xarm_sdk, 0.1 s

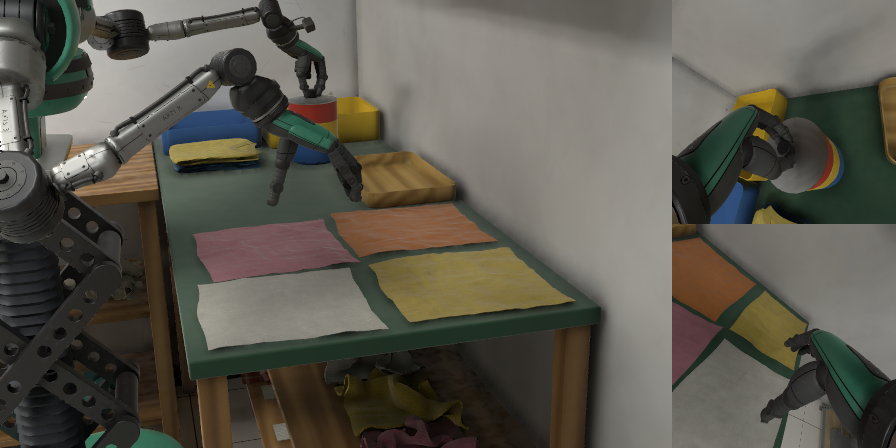R 441 -363 170, 0 0 -100, 100 0 0, 96, tips 15 -12 123, 21 106 124, 4 106 125, -13 107 122, -28 104 102. L 603 514 170, 1 -1 -100, -81 -59 0, 16, tips 15 -32 124, 23 -62 125, 6 -63 125, -10 -43 56, -22 -42 51. Base. Camera 227 -1599 533, 19 93 -31, 98 -21 -4
right.set_servo_cartesian([441.2, -362.5, 169.7, -180.0, 0.0, 90.0])
right.set_gripper_position(850)
right.move_thumb(14.9, -12.0, 123.1)
right.move_index(21.1, 105.6, 124.2)
right.move_middle(3.9, 106.3, 125.3)
right.move_ring(-12.6, 106.7, 121.6)
right.move_little(-28.2, 104.4, 102.2)
left.set_servo_cartesian([602.9, 514.5, 170.2, 179.9, -0.9, -53.8])
left.set_gripper_position(142)
left.move_thumb(14.6, -31.6, 123.7)
left.move_index(23.5, -61.9, 124.9)
left.move_middle(6.1, -63.3, 124.7)
left.move_ring(-10.4, -43.0, 56.0)
left.move_little(-21.9, -41.6, 50.8)
base.move(0.0, 0.0, 0.0)

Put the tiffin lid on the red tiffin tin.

right.set_servo_cartesian([441.3, -362.5, 169.7, -180.0, 0.0, 90.0])
left.set_servo_cartesian([603.0, 514.5, 168.8, 179.8, -0.9, -53.8])
left.set_gripper_position(10)
left.move_thumb(15.4, -47.8, 118.7)
left.move_index(22.2, -53.1, 122.0)
left.move_middle(5.9, -54.5, 121.6)
left.move_ring(-10.5, -43.3, 55.8)
left.move_little(-21.5, -41.5, 50.8)
